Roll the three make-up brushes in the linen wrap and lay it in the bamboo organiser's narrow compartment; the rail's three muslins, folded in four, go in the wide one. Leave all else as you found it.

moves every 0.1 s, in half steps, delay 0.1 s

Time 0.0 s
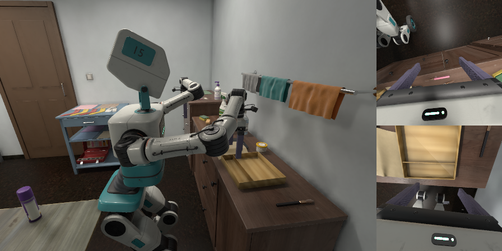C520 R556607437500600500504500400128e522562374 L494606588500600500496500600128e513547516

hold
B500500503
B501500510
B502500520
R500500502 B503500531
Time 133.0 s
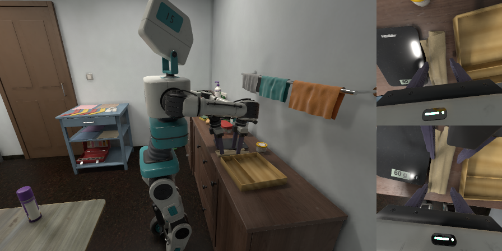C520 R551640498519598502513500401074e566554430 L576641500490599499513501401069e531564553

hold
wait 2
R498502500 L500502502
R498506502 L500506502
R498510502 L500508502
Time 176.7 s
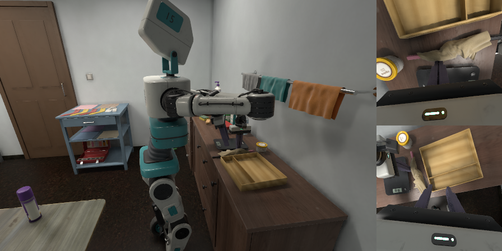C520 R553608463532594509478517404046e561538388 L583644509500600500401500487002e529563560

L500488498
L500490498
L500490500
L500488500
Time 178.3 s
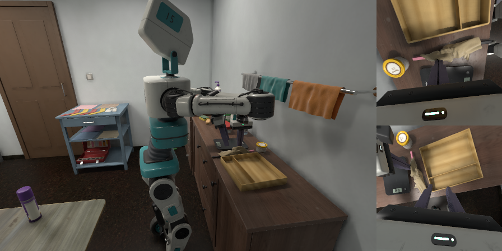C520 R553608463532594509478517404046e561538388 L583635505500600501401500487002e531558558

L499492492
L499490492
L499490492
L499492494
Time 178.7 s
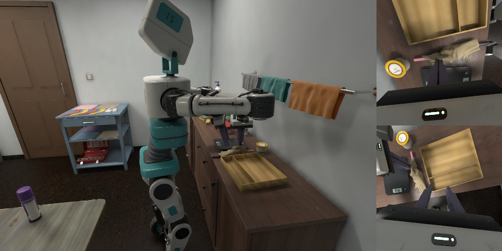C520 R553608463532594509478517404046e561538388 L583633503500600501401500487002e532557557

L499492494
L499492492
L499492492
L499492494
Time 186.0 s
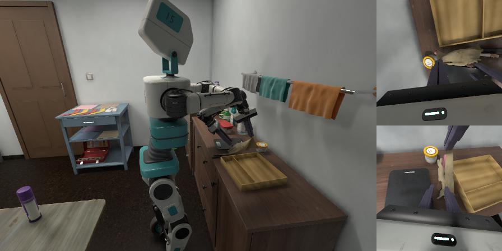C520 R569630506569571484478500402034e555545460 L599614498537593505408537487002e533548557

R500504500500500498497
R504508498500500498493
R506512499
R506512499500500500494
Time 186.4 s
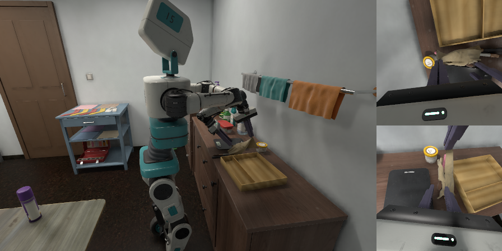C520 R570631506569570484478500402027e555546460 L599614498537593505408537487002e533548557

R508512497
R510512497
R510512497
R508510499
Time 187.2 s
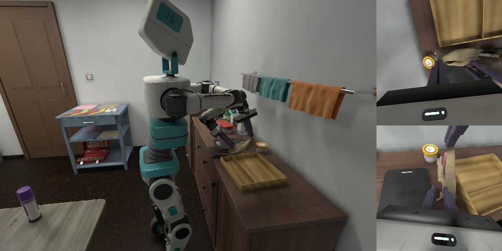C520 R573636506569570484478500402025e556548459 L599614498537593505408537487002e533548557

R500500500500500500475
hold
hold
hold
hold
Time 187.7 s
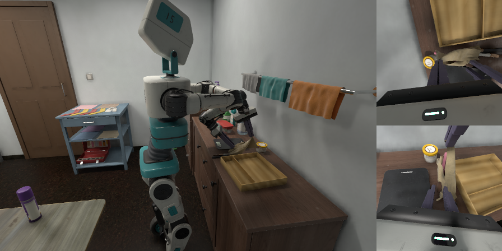C520 R573636506569570484478500402017e556548459 L599614498537593505408537487002e533548557

hold
hold
hold
hold
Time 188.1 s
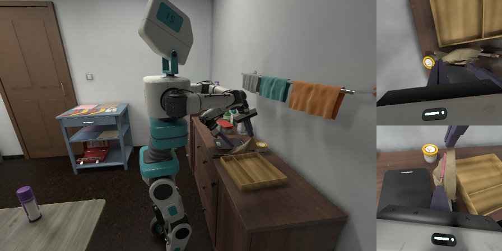C520 R573636506569570484478500402000e556548459 L599614498537593505408537487002e533548557

hold
hold
hold
hold
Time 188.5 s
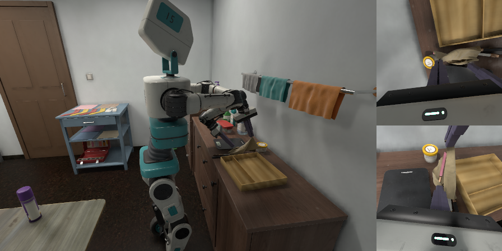C520 R573636506569570484478500402000e556548459 L599614498537593505408537487002e533548557

hold
hold
hold
hold
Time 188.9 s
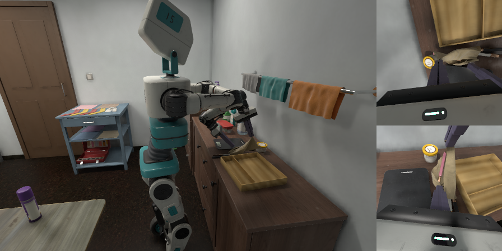C520 R573636506569570484478500402000e556548459 L599614498537593505408537487002e533548557

hold
R496502504501496506500
R491504507503492510500
R489504511503490512500
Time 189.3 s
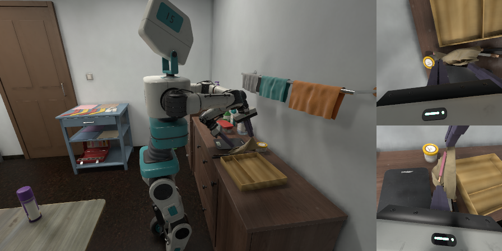C520 R573636506567573486480500402000e557547458 L599614498537593505408537487002e533548557

R489506511502488514500
R491510507502488516500
R493512505502488516500
R496514504502488516500
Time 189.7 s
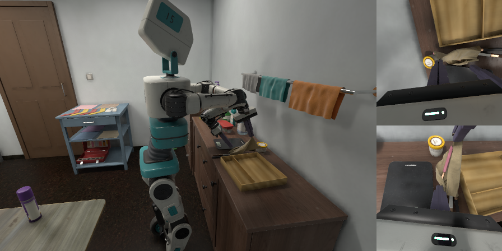C520 R571638508560580493489500401000e559546453 L599614498537593505408537487002e533548557

R494518501502488518500
R496520500500490518500
R500522500500492514500
R502522500501494508500
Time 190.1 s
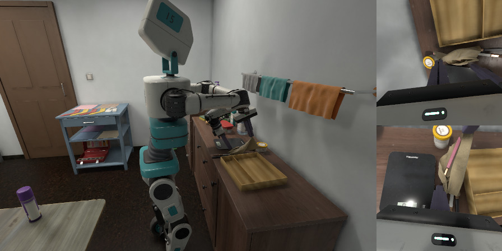C520 R570642508549587498497500400000e562547448 L599614498537593505408537487002e533548557

R504522498500498504512
R504514496
R503506494500500500521
R503502492
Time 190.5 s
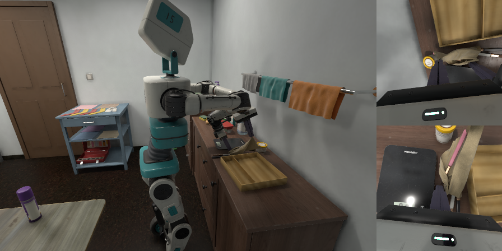C520 R571645507547588499499499400018e562549447 L599614498537593506408537487002e533548557

R505502494
R505502492
R503500492
hold
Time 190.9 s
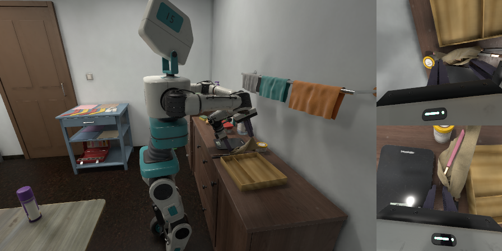C520 R571646506547588499499500400021e563548445 L599614498537593505408537487002e533548557

hold
hold
hold
R506500501500504498500
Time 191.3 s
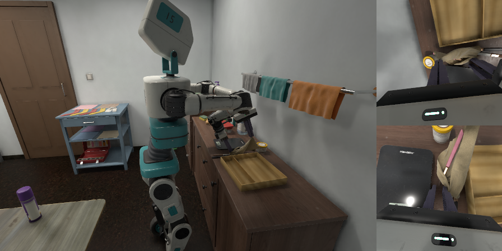C520 R571646506547588499499500400021e563548445 L599614498537593505408537487002e533548557

R512500499500508498500
R516500498500510496500
R518500498500510496500
R518500498498510496500
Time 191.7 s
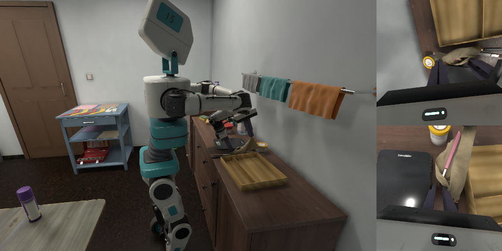C520 R574646505549587497493500400021e562549446 L599614498537593506408537487002e533548557

R518500498498508496500
R518500498500506498500
R518500498500506498500
R514500498500504498500
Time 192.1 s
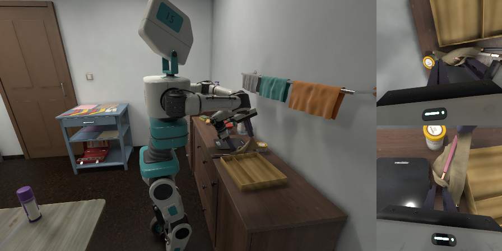C520 R578646505550586493487500401021e562550447 L599614498537593505408537487002e533548557

R508500499500502498500
R504500498
hold
hold
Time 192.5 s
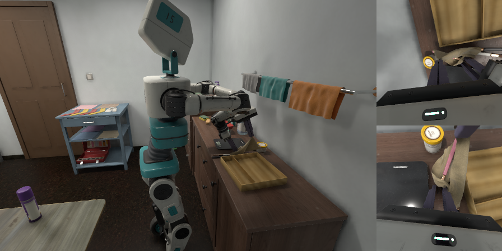C520 R580646505551586493485500401021e562550447 L599614498537593505408537487002e533548557

hold
hold
R500500500500500500479
hold
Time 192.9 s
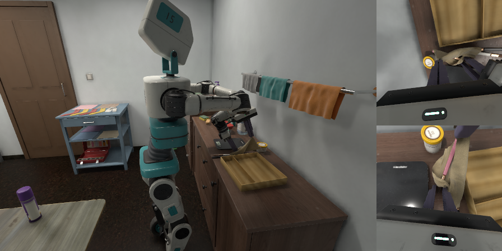C520 R580646505551586493485500401021e562550447 L599614498537593505408537487002e533548557

hold
hold
hold
hold
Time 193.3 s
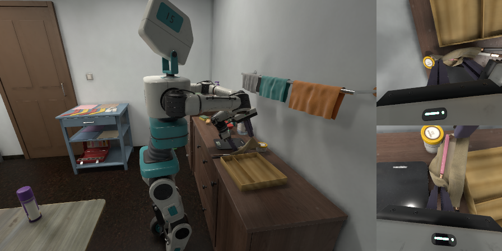C520 R580646505551586492485500401010e562550447 L599614498537593506408537487002e533548557

hold
hold
hold
hold
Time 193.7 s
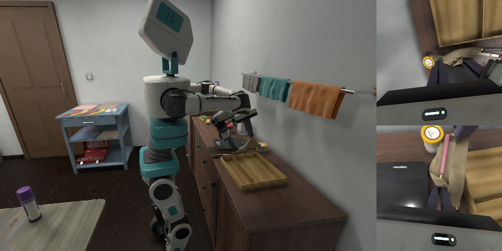C520 R580646505551586492485500401010e562550447 L599614498537593506408537487002e533548557

hold
hold
hold
hold
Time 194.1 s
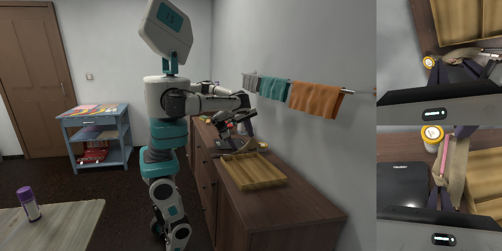C520 R580646505551586493485500401010e562550447 L599614498537593505408537487002e533548557

hold
R494496501 L502496500
R486494502 L502494498
R477490504 L504490498500500498500
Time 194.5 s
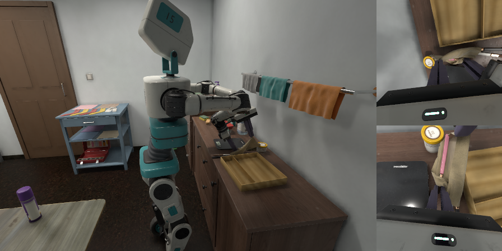C520 R578645505551586493486500401010e562550447 L599614498537593505408537487002e533547557

R473488503 L504488498
R472488503 L504486498500500498500
R472490503 L504488500
R470492503 L504488500500500498500
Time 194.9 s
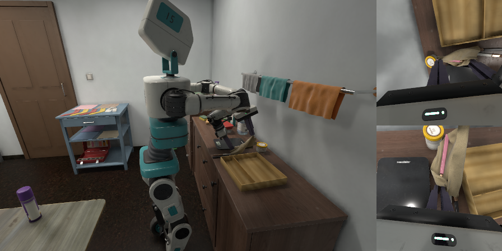C520 R572643506551586493486500401010e561548449 L600611498538592506409538488002e533546557

R472492503 L504486500500500496500
R470492501 L504486498
R470494501 L504486498500500498500
R470496501 L504486498500500498500
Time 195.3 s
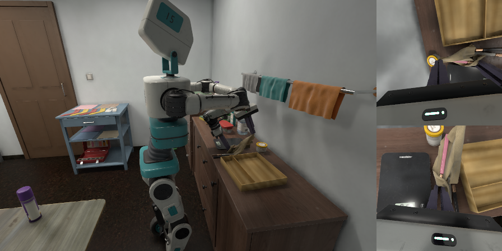C520 R566641506551585493486500401010e560548451 L600608498539592506409540488002e533545557

R468496500 L504486498
R466498500 L504484498500500496500
R468500500 L504482498
R472502501500500504500 L506484499
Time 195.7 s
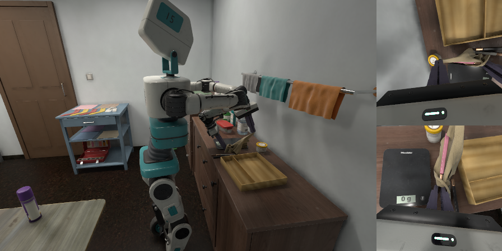C520 R560639506553585492485500401010e559548454 L600606497540592507409540488002e533543556

R476506501 L508486499498500496500
R482508502
hold
hold
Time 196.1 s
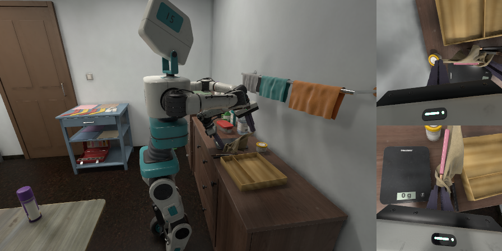C520 R558639506553585492485500401010e559548454 L600605498539592507409540489002e533543556

hold
hold
L512488497
hold
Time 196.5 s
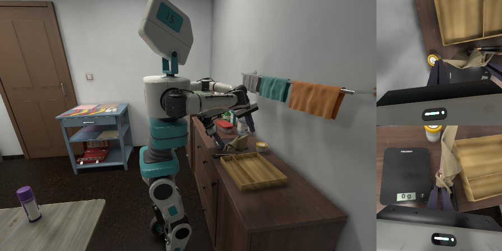C520 R559639505553584491485500401010e559548454 L600606498539592507409539489002e533543556

hold
hold
hold
hold
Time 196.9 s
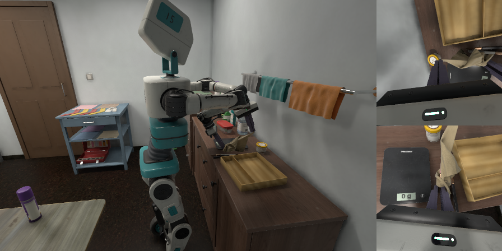C520 R559639505553584492485500401010e559548454 L600606498539592507409539489002e533543556

hold
hold
hold
hold
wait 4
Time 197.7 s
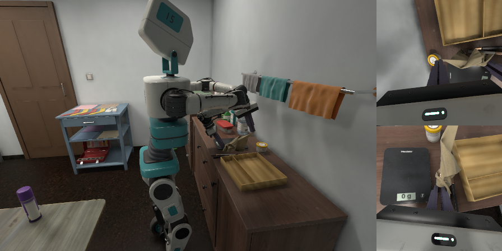C520 R559639505553584492485500401010e559548454 L600606498539592507409539489002e533543556

hold
hold
hold
hold
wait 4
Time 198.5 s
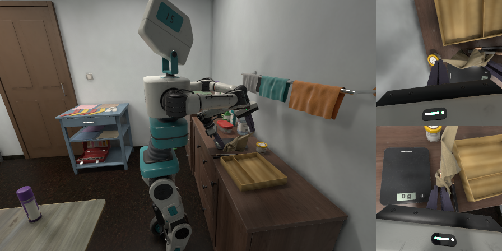C520 R559639505553584492485500401010e559548454 L600606498539592507409539489002e533543556

hold
hold
hold
hold
